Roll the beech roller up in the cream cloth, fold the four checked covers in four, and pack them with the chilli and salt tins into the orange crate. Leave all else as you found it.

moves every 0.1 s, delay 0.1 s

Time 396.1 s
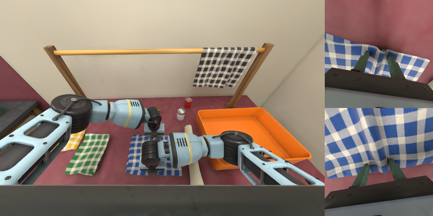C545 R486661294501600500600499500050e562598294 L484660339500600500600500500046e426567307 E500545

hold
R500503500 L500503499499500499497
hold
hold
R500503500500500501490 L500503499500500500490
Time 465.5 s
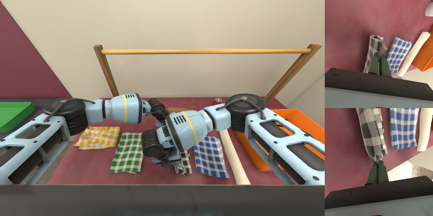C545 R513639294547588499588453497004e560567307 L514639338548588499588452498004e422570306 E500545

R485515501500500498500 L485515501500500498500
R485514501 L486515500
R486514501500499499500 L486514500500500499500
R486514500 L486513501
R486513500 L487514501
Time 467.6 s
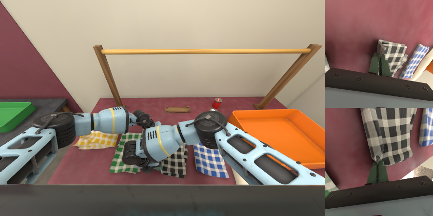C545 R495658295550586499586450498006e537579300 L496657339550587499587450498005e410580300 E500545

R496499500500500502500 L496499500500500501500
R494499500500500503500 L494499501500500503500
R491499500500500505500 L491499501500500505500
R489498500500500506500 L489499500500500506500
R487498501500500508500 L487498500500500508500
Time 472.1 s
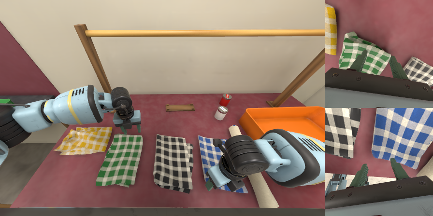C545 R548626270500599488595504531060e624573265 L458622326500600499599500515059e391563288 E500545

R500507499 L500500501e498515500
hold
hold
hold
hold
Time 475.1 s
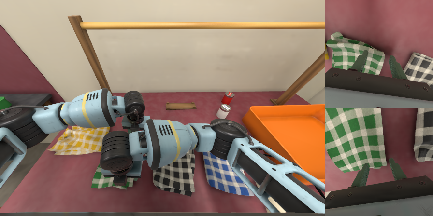C545 R464625277491599496600509498054e544580292 L466625322491600500600509498056e401565291 E500545

R499502500 L500501500500500501500
hold
hold
R501502500500501501503 L500502500
R501505500501501501504 L500505500
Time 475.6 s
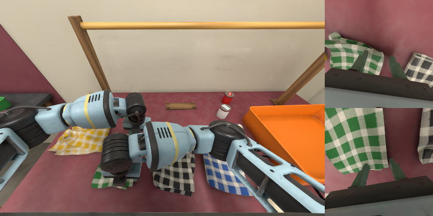C545 R463626277490599496600509498054e544580291 L466625322490599500599510497056e401565291 E500545

R501507500502500500500 L500508500
R500508500502500500500 L499509500
R500507500502500500500 L499508500
R500506501502500500500 L499507500
R500505501 L500505500
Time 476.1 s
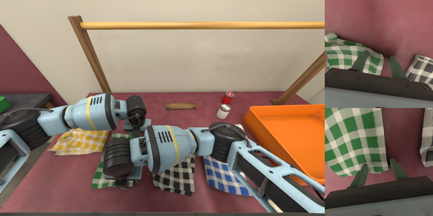C545 R464629277490599499599510497058e545582291 L466629322490599500599510498056e402567291 E500545

R500504500 L500504500
R500503500 L500503500
L500504500
hold
hold
R498502500 L498503500
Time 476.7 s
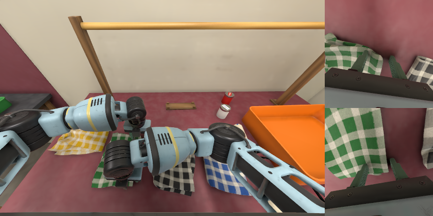C545 R464630278490600501599510497058e544582291 L466630322490600501599510498056e401568291 E500545

R496502500500500500494 L497502500500500500493
R495502500500500501500 L495502500500500501500
R494502500500500502490 L494502500500500503487
R494501500499500503500 L493501500
R494501500499500504492 L494501500500500503493
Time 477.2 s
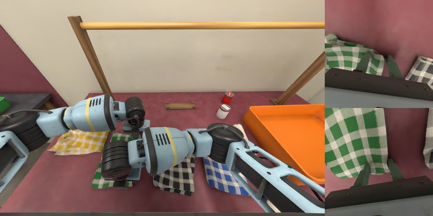C545 R462631277490599501599510497045e543582290 L464630322489599501599511497042e400567291 E500545

R494501501500500504500 L494502501500500504500
R494501500500500504491 L495501501500500505493
R494502500500500505500 L493502501500499505500
R494501500500500505493 L493502500500500505492
R493501501500500504500e502500501 L493502500
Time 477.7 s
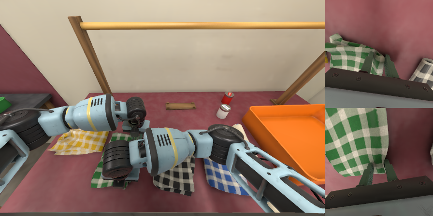C545 R460630277484599500599516497030e544584290 L463630322484599501599516498029e401567291 E500545

R494501501500500502490 L494501500500500502493
R494501501 L494501500
R496500500500500500493 L495500501500500501493
R498499500500500500493 L497500501500500500493
R499500501 L498501500
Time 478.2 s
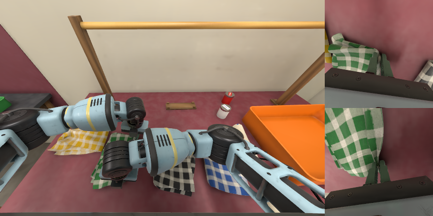C545 R457630277481598501598519497006e543583290 L460629322481598501598519497006e401566291 E500545

L499500500500500500495
R500500500
R500499500
L500499500
hold
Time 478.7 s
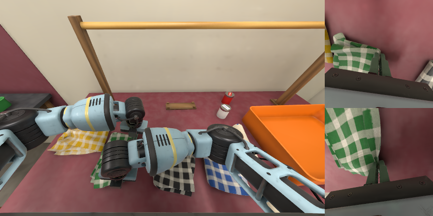C545 R457630278481598501598519497006e543583290 L460629322481598501598519498004e400566291 E500545

hold
hold
R500499500 L501498501
R500496500 L501496501500500499500
R500493500500500499490 L500493500500500498500
R500491499500500497500 L499491500500500498500
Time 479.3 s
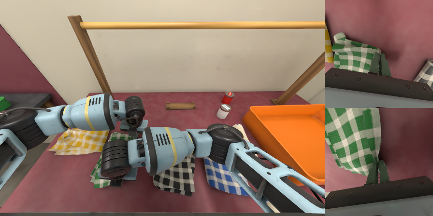C545 R457628278481598501598519497006e543582290 L460628322482598501598518498004e400565291 E500545

R499489500500500497500 L499489500499500497500
R499488500500500497500 L498488500499500497500
R498486500500500496500 L497486500500500496500
R497485500500500496500 L496485500500500497500
R498487500500500497500 L496487501500500497500
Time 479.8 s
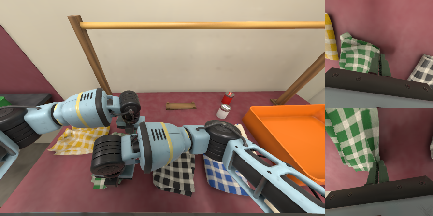C545 R456623277486599500599514497005e539579291 L459622322487599500599513497004e396563290 E500545

R499491501500500498500 L497491500
L499495500
hold
R500500500
hold
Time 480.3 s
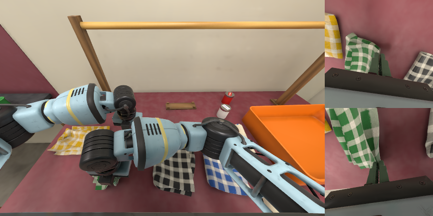C545 R456618278489599500599511497005e537576291 L458618322489599500599511497004e394561289 E500545

hold
R499497500 L499498500500500499500
R498494500500500499500 L498495500
R497491500 L497491500500500499500
R497489500500500499500 L496489500500500499500
R497488500500500499500 L496488500500500499500
R496488500500500498500 L496488500500500499500
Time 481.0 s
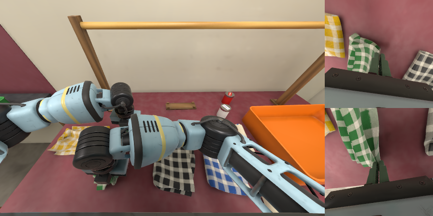C545 R455615278490599500599510497005e535574291 L456614322491600500600509497004e393560288 E500545

R496488500e493489501 L496488500500500499500
R496489500500500499500e494489501 L496488500
R497491500e496489501 L497490501500500499500
R498494500500500499500e498488502 L498494501
R500497500e499493501 L499497500
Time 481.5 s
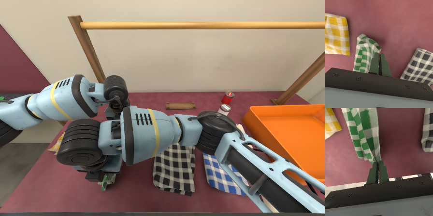C545 R453609278492600500600508497005e531569292 L454608322492600501600508497004e390557287 E500545

hold
hold
hold
hold
R501503500500500502500 L501503500500500502500
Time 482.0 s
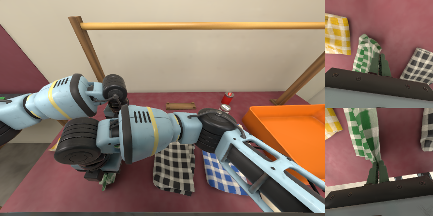C545 R453608278492600500600508497005e531568292 L454608322493600501600507497004e390557287 E500545

R503505500500500505500 L503506500500500505500
R506508500500500508500 L505509500500500508500
R507511499500500510500 L506511500500500510500
R508513499500500511500 L508513500500500510500
R508513499500500510500 L509513500501500510500
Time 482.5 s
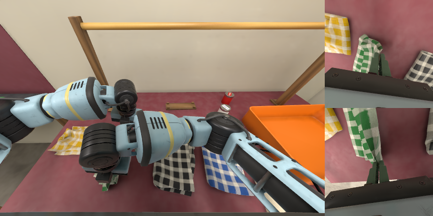C545 R456613278478597501597522497005e542574293 L457613322478598500598522498004e398558291 E500545

R509514499500500509500 L509514499501500509500e522498510
R509515499500499509500 L510516499500500508500e524494510
R510515499500499509500 L510516500500500508500e525497509
R510514500500500508500 L510515500501500508500e525497508
R509514500500500507500 L509514499500500507500e523495507
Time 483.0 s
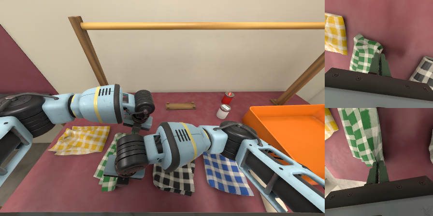C545 R461621277462593501593538498005e556583292 L462621322463593501593537498004e411556296 E500545

R508512499500500505500 L509511500500500505500e519498505
R508511499500500504500 L509511500500500504500e518502504
R507510500500500504500 L508510499500501504500e514505502
R506507500500500504500 L506507500500501503500
R504505500 L504504500500500502500
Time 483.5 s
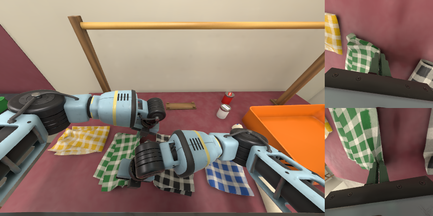C545 R464626277455589501589545498005e563588289 L466626322456590501590544497004e419557298 E500545

L501503500
hold
hold
hold
R501499500500500501519 L501499500500500500520
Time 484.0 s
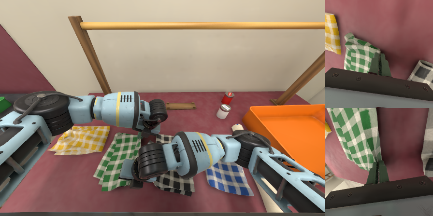C545 R465628277455589501589545498005e566589289 L467627322455589501589545498004e421558298 E500545

R502499500500500500500 L502499500
R504500500500500499500 L505499500500500499500
R506500500500500497500 L507500500500500498500
R509499500500500496500 L509499499500500496500
R511499500500500494500 L511498499500500494500
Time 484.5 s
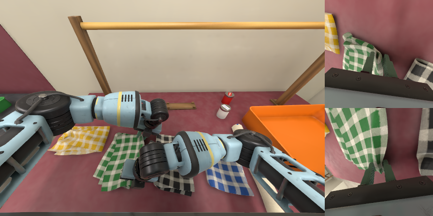C545 R467627277457590501590543498024e566589289 L469627322457590501590543498024e422558298 E500545

R513498500499500493500 L512498500500500492500
R513497499499500492500 L513497500500500492500
R513493500500500491500e495485508 L513493500500500491500
R511490500500500490504 L511489499499499490503
R507488500501497492500 L506487500500496492500
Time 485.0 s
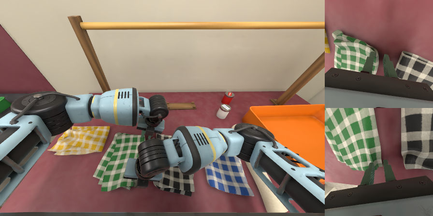C545 R474624277470595501595530497024e566584291 L475624322471596501596529498024e420558298 E500545

R504487500501494494507 L501487501501492494506
R504483501501491494500 L498484502502488494500
R504480503502489493506 L498481502503485494506
R504480503503488492500 L497480502503483493500
R505483503502487492500 L496483502502483493500
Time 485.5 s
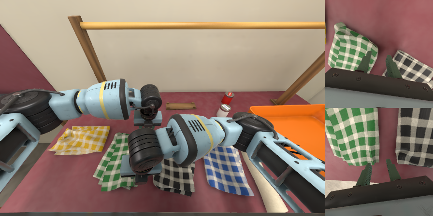C545 R477615278483598500598517512039e561575295 L476615322483599500597517518039e414555297 E500545

R504487502502488495500 L495487502502483495500
R505490503501490497500 L494490502502482497500
R506491503501491498500 L493491501501482498500
R505492503501491498503 L492491501501482499503
R506492502500491499500 L492492502501482499500
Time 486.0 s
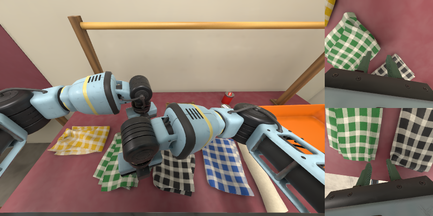C545 R480608279491600500594509534042e558567297 L472608323491600499585508552042e406553295 E500545

R507492503500491499500 L491493502501481499500
R508493504501491499500 L491493502501481499500
R508493504501491499500 L490493501500482499500
R509493503500491499500 L489493501500482499500
R510494503500490498500 L489494502501482500500
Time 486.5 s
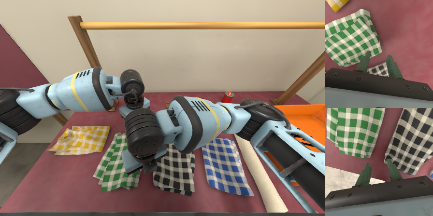C545 R484604281492600499587507550042e562564298 L467604324494600498562505578042e401552293 E500545

R510494504501491498500 L489494502501482500500e491494496
R511495504501491499500 L488494502501482499500
R512495504501491499500 L487495502501481499500
R512496504500491499500 L487496501501481499500
R512496504500491499500 L486495502501482499500
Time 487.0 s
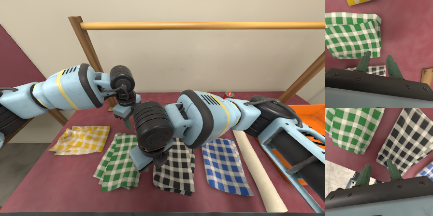C545 R489602283495600499578505563042e566562298 L461602325496600498534503594042e396551291 E500545

R513496504501491499503 L485496502501482499503
R514496504501491498500 L485497502501482499500
R515497505501491498500 L485497501501482499500
R515498505500491499500 L484497502500482499500
R516498504500491499500 L483498502500482499500
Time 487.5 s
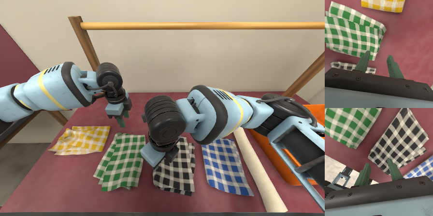C545 R498600285497600499565502576045e574560298 L452600326499600499497501600045e388550286 E500545

R517499504500490499500 L482499502501482500500
R516499505501491499500 L482499501501482500500
R513500504501493499500 L486499501501486499500
R509500503500495499500 L491500501501490499500
R505500502 L495500501500495500500
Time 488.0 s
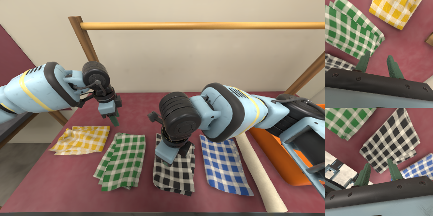C545 R505599287499600500553501585045e580559296 L445599326500600500471500596045e382551282 E500545

hold
L500500500
hold
L499501499500499500500
R495502499500498500500 L498502494500496500500
R489505498500496500503 L496504488500493500497
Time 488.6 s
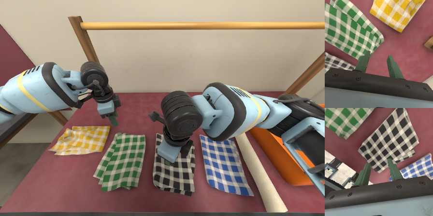C545 R505599287499600500552501585045e581559296 L443599326500600500467500594045e382551282 E500545

R483507498501495500500e484500504 L493507482500489500500e488500490
R480509498501494500505 L492509477500485500500e485500487
R479509497500493500500 L492509475500484500500
R480510497500492500500 L492509476500484500496
R481510497500493500500 L492510477499484500500
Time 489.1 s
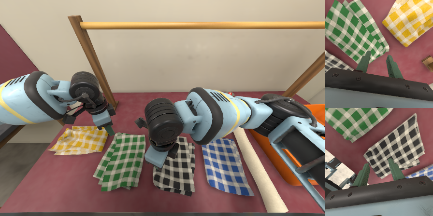C545 R495604286500600500541500591050e570560298 L439604314500600501443499582038e374552274 E500545

R481510497500493500503 L492510478499484500500
R482509498500493501500 L493510479500484500500
R484510498500493501500 L493510480500483500496
R485510497500492500500 L493510480500483500500
R486510497500492500503 L493511481500484500500
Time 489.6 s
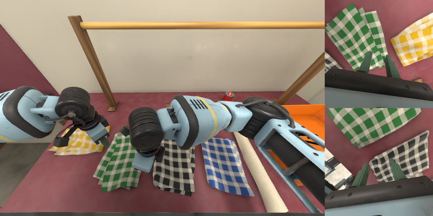C545 R486609285499600500530501596053e563563298 L436609304500600500422500563034e369554268 E500545

R487510498500494500500 L493511482499484499500
R488511498500495500500 L494511483499484499500
R489511498501494500500 L495511484500484499500
R489511498501494501500 L495511484500484499497
R490511498500495501500 L494511484499484499500
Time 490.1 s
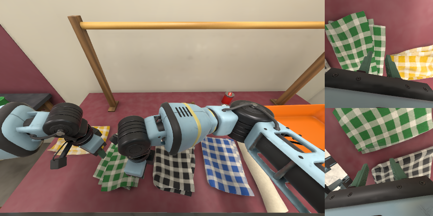C545 R479615284500600500518500598056e555565298 L433615294501600500407501536034e363556261 E500545

R490511498500495500503 L494511485499484499500e493500487
R491511498500495500500 L495512486500484499500
R492511498500495500500 L495512487500484499500
R493511498500495500500 L495512487499484498500
R493511498500495500500 L496511488499485498500
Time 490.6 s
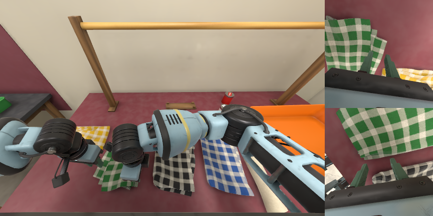C545 R475621283500600500508500600059e551568297 L430622286504600500400504507031e360558254 E500545

R495509498500496500500 L497509491500488499500
R497506499500497500500 L498507494500492500500
R499503500 L499504497500496500500
L500501499
hold
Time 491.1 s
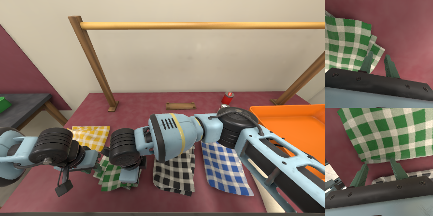C545 R473625282500600500503500600059e548570296 L428625283505600501401505490031e358559249 E500545

hold
R499503500 L499503500
R499506500 L498506500
R498509501 L497509500500501500500
R498510501 L497510500
R499509500 L498509500500501500500
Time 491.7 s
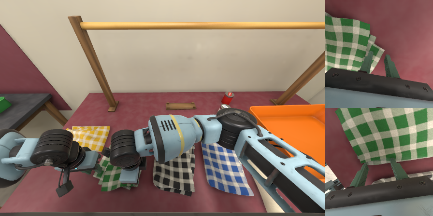C545 R472628282500600500503500600059e548572295 L428628283505600501401505491031e357560248 E500545

R499507499 L499506500
R500505500 L500504500
R500504500 L500503500
Re501498501 L500502500
hold
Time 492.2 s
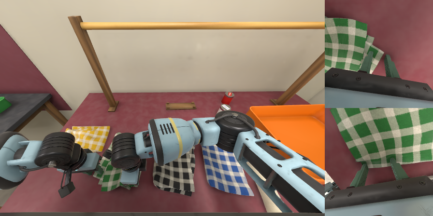C545 R472631282500600500503500600059e548573295 L427631283505600501400505492031e357561248 E500545

hold
hold
L502501500
L503501500500500500494
L504501500500500499500
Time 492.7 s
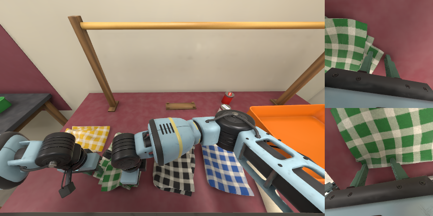C545 R472630282500600500503500600059e548572295 L428631283505600501400505492029e358561249 E500545

L504501500500500498490
L503501501500500498500
L503501501500500498495
L504501501500500497500
L505501500500500495492
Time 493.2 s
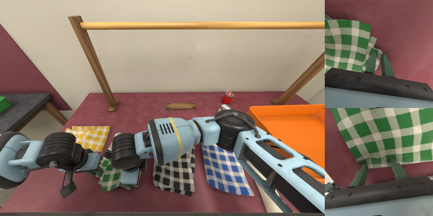C545 R472630282500600500503500600059e548572295 L429631283507600501401507492015e358561249 E500545

L505500500500500492492
L503500500501500490495
L501500500501500493500
hold
hold
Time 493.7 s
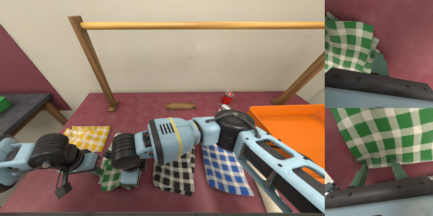C545 R472630282500600500503500600059e548572295 L430631283519598502402519492000e356560243 E500545

L500499501
hold
hold
hold
L500500500500500502500
L500501500500500505500
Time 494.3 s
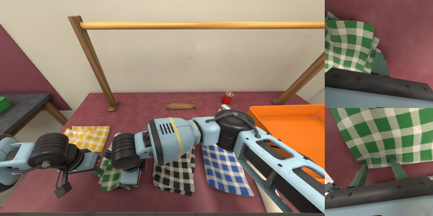C545 R472630282500600500503500600059e548572295 L430630283519598502402519492000e356560243 E500545

L500501500499500507500
L501501500499500509500e508502519
L501501500500500510500
L500501500500500510500
L500501500499500508500
